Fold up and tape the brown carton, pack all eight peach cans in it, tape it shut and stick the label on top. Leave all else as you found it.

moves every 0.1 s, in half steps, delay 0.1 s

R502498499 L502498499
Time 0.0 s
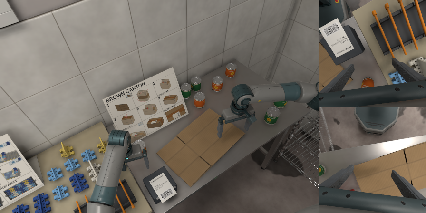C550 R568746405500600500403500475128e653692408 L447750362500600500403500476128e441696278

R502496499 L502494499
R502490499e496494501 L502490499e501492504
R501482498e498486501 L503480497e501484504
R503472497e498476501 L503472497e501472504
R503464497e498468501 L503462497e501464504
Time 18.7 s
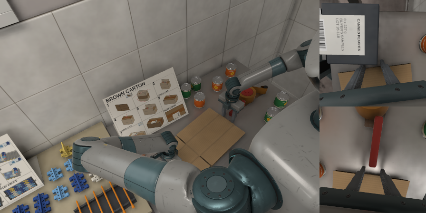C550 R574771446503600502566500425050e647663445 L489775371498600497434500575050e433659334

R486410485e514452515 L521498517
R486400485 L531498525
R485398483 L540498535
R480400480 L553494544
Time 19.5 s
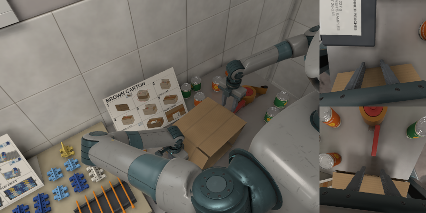C550 R569744443500600501566501425050e650651448 L499773380499600499433500574050e439660343

R481492484525500524500 L533412522527492522500
R480500487531500531500 L524416514532494529500
R478506487534500534500 L517426510538498533500
R471510485536500536500 L512444507538502535500
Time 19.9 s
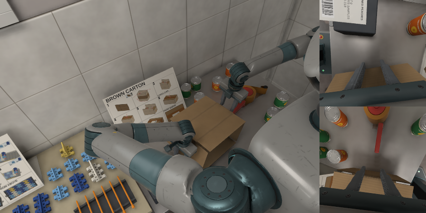C550 R567742441491599512566515426050e654652447 L503761383489599510431485571050e441657346

R467516484536500536500 L507462504539504537500
R462518483536500536500 L505474503537504538500e555538543
R458520480534500536500 L504482501537504540500e564548547
R455520477535502538500 L506484498536504540500
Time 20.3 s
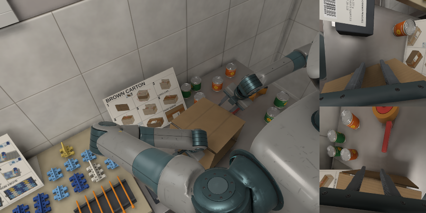C550 R563743441471589534561545434049e661660442 L503754382472590534438456565050e446661350

R456522474534502536500 L508486498534504541500
R463528479526504528500 L509490504525502533500
R470524481e485554481
R478522487509506512500e481538491
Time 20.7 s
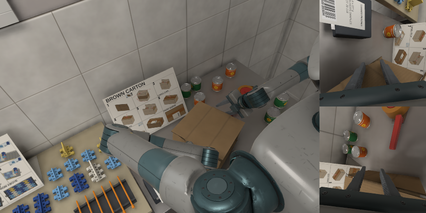C550 R559743439458578547553563444048e663667438 L503752380461577551448436556050e452668352

Re480532493
hold
L510498516
hold
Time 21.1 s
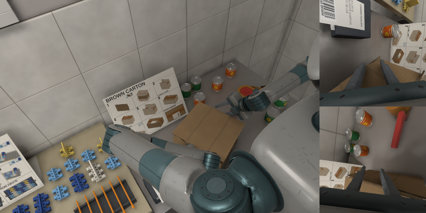C550 R558744439456576547553565445049e663667438 L503752380461576553449435556050e452668352

R487508491503508503500 L510496514495494512500
R488496493501508502500 L507490513492494510500
R487480497495508495500 L504476514486494504500
R484460500484508488500 L502456514476496494500
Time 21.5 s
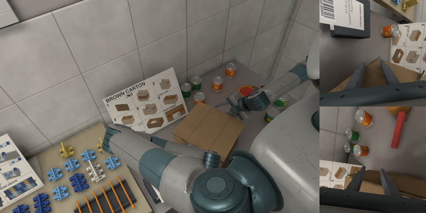C550 R558744440457577547553563444050e662667439 L503750381462577552448436557050e451667353

R479444499473508478500 L501442510465496485500e463414508
R478442494466506472500 L499438504458496480500e455400502
R478450489463506469500 L501444502455494477500e460402498
R482458488460506467500 L504452501454494475500e465408495
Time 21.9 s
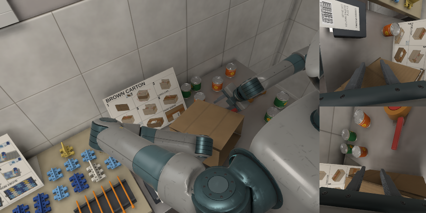C550 R557737442469589535561546436050e656657445 L503741381474589538441454567050e441653349

R486466487460506467500 L508460500454494475500
R490472484460506467500 L510464499454496475500
R491478482460506467500 L512468497454498475500
R492482479462506465500 L513472494454498475500
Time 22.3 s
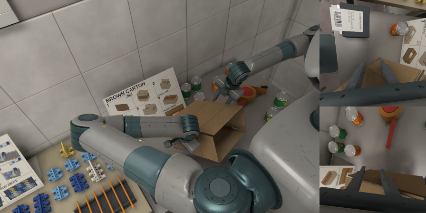C550 R557733442486598515567520429050e647650449 L503735381491598518435480574050e434641343

R492486479462508465500 L515478494454498475500
R494490479462506465500 L515482494454500475500
R494496479462506465500 L517488493454500475500
R496502476462506465500 L517492493454502475500
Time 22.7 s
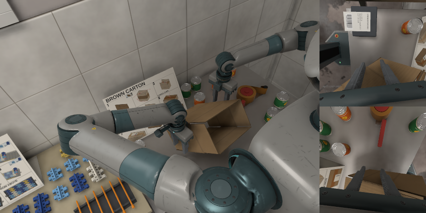C550 R558733441505600494568492427050e637648452 L504732379510599497434508575050e430637338

R498508476464506464500 L516498492454502475500
R498512476464506464500 L516502492454504475500
R498518476464506464500 L516508492454504475500
R498522478464504464500 L517514493454506475500
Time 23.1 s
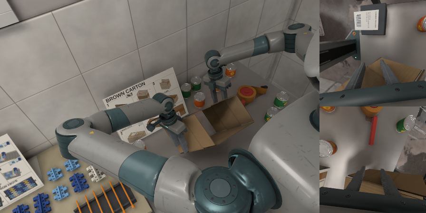C550 R559736439523593473564464432050e626651452 L505732378528593477438536570050e430641337

R497528480464504464500 L515520496454506475500
R495534483465504462500 L514526498454508473500
R493546483465504462500e375552467 L510536499454508473500
R493556483467502461500 L510546499456510474500e567574565
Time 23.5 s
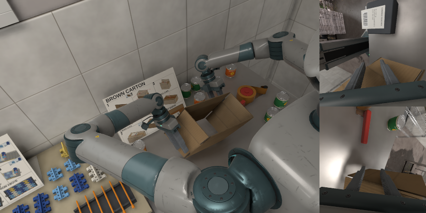C550 R561742437540579454554439442050e612659449 L506736378545579459447561559050e433651339

R499550490473502470500 L505544497463510479500e561562558
R511534503484502479500 L499528488
R525514518 L493512481
R539502529 L485500475493510504500
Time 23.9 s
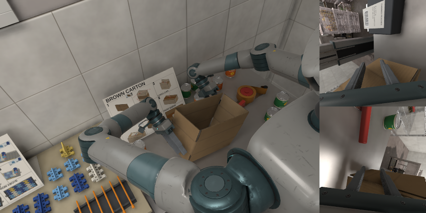C550 R562749438549567443546426451050e599666444 L505742377552567447456574550050e438658343

R547498535 L478498473
R548498539 L474498472
R538498533 L475500478
R524498521
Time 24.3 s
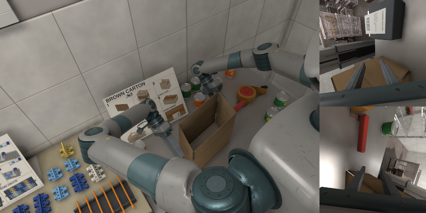C550 R569749444549567444544426450050e603665445 L501742373550567444456575550050e437658341

hold
hold
hold
hold
hold
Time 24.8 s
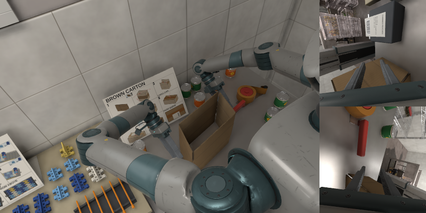C550 R570749445549567444544426450050e603665445 L500742372549567444456575550050e437658340

hold
R501498496
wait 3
R501444496502502501500e511458520 L501442498502502501500
R499390496502506501506e530414535 L501388498502506501506
R498344492507520504500e563378550 L503340497507518504500
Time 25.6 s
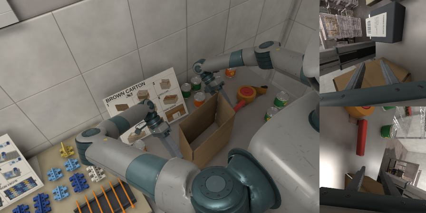C550 R570746445549567444544426450050e604664446 L500738372549567444456574550050e436657340

R496332485510534506500 L507330494510532506500
R494334479515548509500 L507328496515544509500e499384535
R490344478519558509500 L507332496517554508500e512384544
R490370478522566506500 L506352498520562507500e521394548
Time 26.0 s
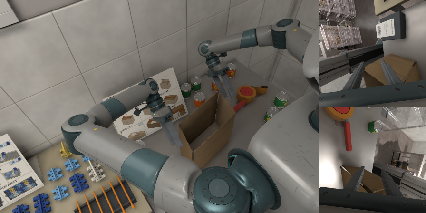C550 R569717443533574442534433435056e623641454 L501708372534574441465568565056e433635343

R488400476523572502500 L506380498524568504500
R488436478524574498500 L502420499527572501500
R487462481526574495500 L501452502528574497500e526454535
R487482483528572495500 L499478502528574495500
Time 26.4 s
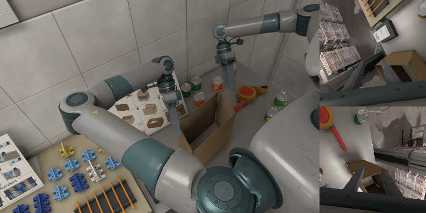C550 R567704439510583445504444417056e641631454 L502692372510583445494556583056e436623349

R488494485527572493500e569476488 L499494504528574495500
R490498486527572493500e565472487 L502500506530574494500
R493500487527572493500 L502502508529574492500
R493500487527572493500 L504502507529574492500
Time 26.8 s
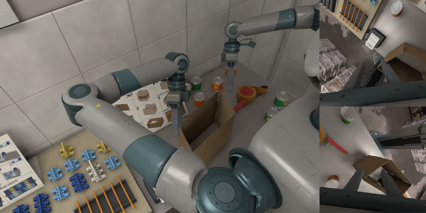C550 R566704438494591458468459415056e652627451 L502691374492591458531542585056e439620352

R494500487527572493500 L506502507528574490500
R494500485527572491500 L508502508528574488500e497496495
R495498483526572489500 L512502507526574487500
R496498478525572485500 L516502506524574483500
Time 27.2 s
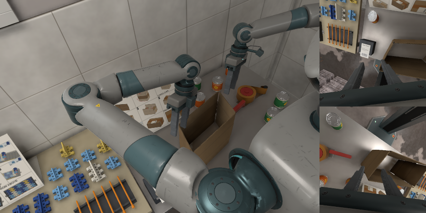C550 R565704436486596477434474430056e658623450 L503692375484596478567527570056e439619352

R499500473523572484500 L520504505522574480500
R501500467520574480500 L526514505519574476500
R503500458515572477500 L530530504514574476500
R503498448512570476500 L538558502510568475500
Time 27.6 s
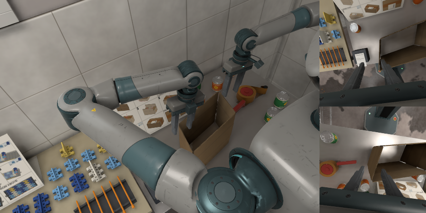C550 R565705431490599494409489460056e653620451 L507694377490599495592511538056e436623348

R503498441508564477500e420486517 L538576502508560477500
R502498452506546484500 L529566499506540484500
R502498470
hold
